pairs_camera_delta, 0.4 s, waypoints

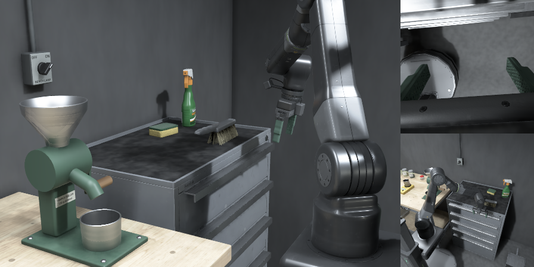R 268 3 1554, -15 93 32, 50 -21 84, 110. Camera 598, -1 -97 -25

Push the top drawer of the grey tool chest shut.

done
